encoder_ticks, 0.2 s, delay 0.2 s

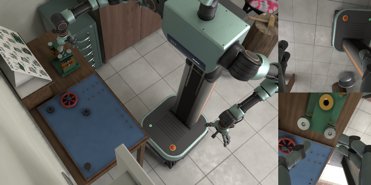R joints 0 61 82 61 -86 154, 407 -584 1013, 0 0 -100, -95 -32 0, 50, tips 0 -34 146, 12 33 147, -12 33 147. L joints -57 21 118 13 -60 101, 92 310 836, 0 0 -100, 0 -100 0, 126, tips 0 75 145, 12 -74 147, -12 -74 147. Torso joints 893. Base. Camera 825 413 2446, -33 -32 -89, -73 68 2
2046,2739,2977,2744,1074,3803,50,0,-34,146,12,33,147,-12,33,147,1404,2290,3387,2200,1365,3199,126,0,75,145,12,-74,147,-12,-74,147,893,0,0,2048

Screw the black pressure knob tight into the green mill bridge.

2167,2594,3006,2589,948,3341,51,0,-35,146,12,33,147,-12,34,147,1404,2290,3387,2200,1366,3200,126,0,75,145,12,-74,147,-12,-74,147,893,0,0,2048
